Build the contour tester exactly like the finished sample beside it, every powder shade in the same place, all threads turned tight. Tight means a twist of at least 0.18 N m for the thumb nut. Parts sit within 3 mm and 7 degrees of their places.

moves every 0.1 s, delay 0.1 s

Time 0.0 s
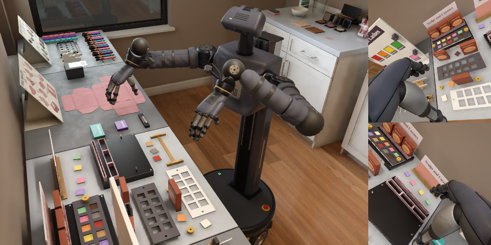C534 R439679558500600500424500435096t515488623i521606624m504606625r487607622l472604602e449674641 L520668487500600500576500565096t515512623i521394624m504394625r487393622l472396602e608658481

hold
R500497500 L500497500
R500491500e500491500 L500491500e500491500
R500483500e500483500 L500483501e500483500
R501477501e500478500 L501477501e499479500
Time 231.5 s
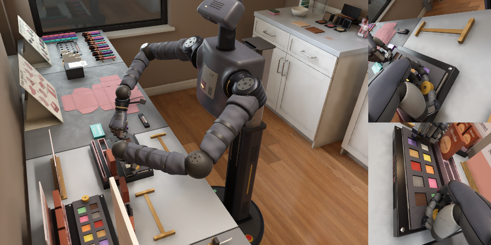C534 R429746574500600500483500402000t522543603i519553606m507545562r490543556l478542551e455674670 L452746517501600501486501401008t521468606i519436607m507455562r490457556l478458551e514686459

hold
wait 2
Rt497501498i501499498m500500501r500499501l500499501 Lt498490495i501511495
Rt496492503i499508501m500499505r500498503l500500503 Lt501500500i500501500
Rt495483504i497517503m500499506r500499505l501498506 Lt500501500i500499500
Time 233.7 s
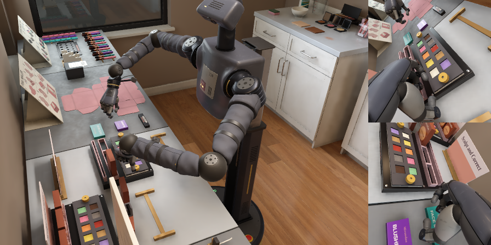C534 R414729602500600500475500403021t517522607i517573608m506544574r490540566l479539560e466661684 L449730506501600500540500408022t517478606i517428608m506456574r490460566l478461560e525679448

R486498531501502500500 L495484479500474500500
R491502520 L495486478500474500500
R496501508500501500500 L494487476500473500500
L494491478500475500500
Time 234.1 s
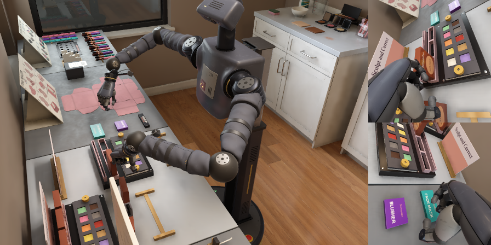C534 R409728614500600501472500404021t517522607i517572608m506544574r490540566l479539560e471658688 L447724498500600500569500428022t517478606i517428608m506456574r490460566l478461560e532674443

L495497480499477500500
L497501486500483500500
hold
hold
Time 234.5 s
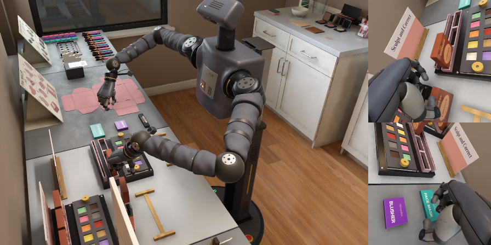C534 R409728615500600500472500404021t517522607i517572608m506544574r490540566l479539560e471658688 L445722489500600501590500456022t517478606i517428608m506456574r490460566l478461560e537673441

hold
L500500500
Li499500500
Lt500502504i499497506m500500504
Lt501510514i500486515m499495523
Lt502522517i503475516m498472543
Lt498529511i505474508m498449542
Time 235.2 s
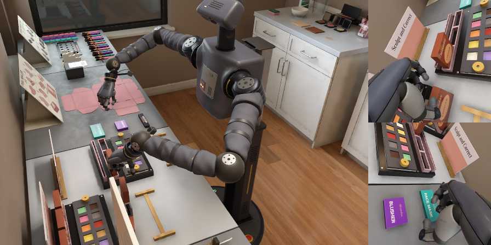C534 R409728614500600500472500404021t517522607i517572608m506544574r490540566l479539560e471658688 L445722489500600501590500456028t517482612i516422616m507456583r490460566l478461560e537673441

Lt498521504i505487502m500450524
Lt498510499i505494499m503466506
Lt499504499i503497499m502484500
hold
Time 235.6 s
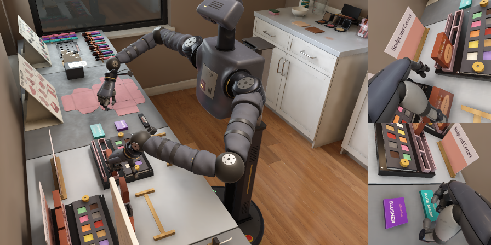C534 R409728614500600500472500404021t517522607i517572608m506544574r490540566l479539560e471658688 L445722489500600501590500456094t516510624i521397625m504405626r490460566l478461560e537673441

hold
hold
L500495498499494500500t500496501i500508501m500504500
L500491496499488500500t500488501i500516501m500512500
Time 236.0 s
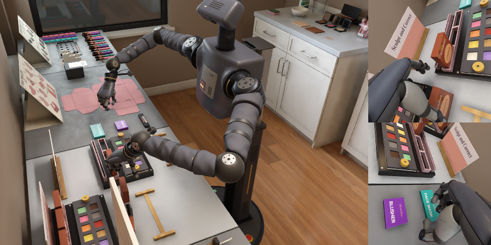C534 R409728614500600500472500404021t517522607i517572608m506544574r490540566l479539560e471658688 L445722489500600501590500456096t515512623i524394624m506394625r490460566l478461560e537673441

L500494493500482500500t500487501i500515501m500512500e502495498
L501500491500476500500t500487500i500513500m500512500
L501502490500474500500t500488500i500513500m500512500
L501504490500474500500t500487500i500512500m500512500
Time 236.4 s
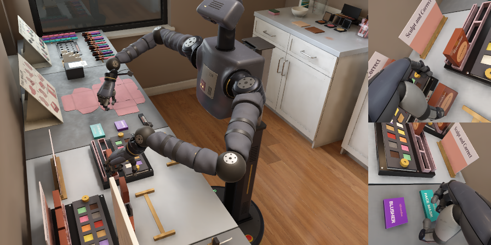C534 R409728614500600500472500404021t517522607i517572608m506544574r490540566l479539560e471658688 L445720486500600500599500486069t515496624i524415625m506410625r490460566l478461560e538672440

L500504490500474500500t500488500i500505500m500512500
L500505491499475500500t500499500m500501500
L500507494499480500500t500491499i500506499m500504499r500500499l501500499
L500508496500485500500t500499500i500502500m500504500r500500501l501500500
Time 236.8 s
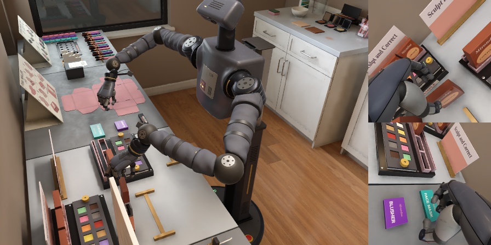C534 R409728614500600500472500404021t517522607i517572608m506544574r490540566l479539560e471658688 L445722482500600500597500524050t515486624i524422625m506420625r490460566l478461560e537675442

L501506498500492500500t500498500i500501500m500502500r500500501
Lt501485497i499507499m500508498r500500498l500500499
Lt500499500i500500501m501500500r500500499l500501500
L500500500i500498501m500500501l500500501
